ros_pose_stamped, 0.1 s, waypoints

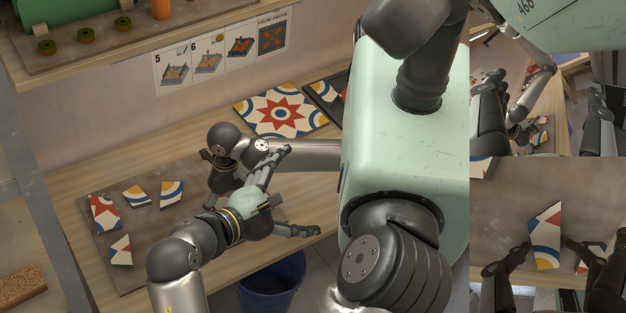R 360 -233 35, -2 0 -100, -63 -78 1, 57, tips 0 -38 145, 23 103 129, 0 37 147, -23 102 129. L 203 -26 371, -63 -74 -25, -53 64 -56, 126, tips 0 76 145, 23 -74 147, 0 -74 147, -23 -74 147. Camera 207 641 1190, 10 -66 -74, -99 -16 0
right_pose: {position: {x: 0.3605, y: -0.2327, z: 0.0349}, orientation: {x: 0.942, y: -0.335, z: -0.009, w: 0.003}}
right_gripper: {position: 0.0570}
right_thumb: {thumb_x: 0.0000, thumb_y: -0.0380, thumb_z: 0.1448}
right_index: {index_x: 0.0230, index_y: 0.1025, index_z: 0.1288}
right_middle: {middle_x: 0.0000, middle_y: 0.0367, middle_z: 0.1467}
right_ring: {ring_x: -0.0230, ring_y: 0.1024, ring_z: 0.1291}
left_pose: {position: {x: 0.2034, y: -0.0258, z: 0.3707}, orientation: {x: 0.100, y: -0.784, z: 0.413, w: 0.452}}
left_gripper: {position: 0.1261}
left_thumb: {thumb_x: 0.0000, thumb_y: 0.0757, thumb_z: 0.1449}
left_index: {index_x: 0.0230, index_y: -0.0741, index_z: 0.1465}
left_middle: {middle_x: 0.0000, middle_y: -0.0741, middle_z: 0.1465}
left_ring: {ring_x: -0.0230, ring_y: -0.0741, ring_z: 0.1465}

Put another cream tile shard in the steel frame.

right_pose: {position: {x: 0.3605, y: -0.2325, z: 0.0303}, orientation: {x: 0.943, y: -0.332, z: -0.007, w: 0.002}}
right_thumb: {thumb_x: 0.0000, thumb_y: -0.0383, thumb_z: 0.1448}
right_index: {index_x: 0.0230, index_y: 0.1022, index_z: 0.1291}
right_middle: {middle_x: 0.0000, middle_y: 0.0370, middle_z: 0.1467}
right_ring: {ring_x: -0.0230, ring_y: 0.1023, ring_z: 0.1290}
left_pose: {position: {x: 0.2030, y: -0.0258, z: 0.3708}, orientation: {x: 0.104, y: -0.784, z: 0.416, w: 0.450}}
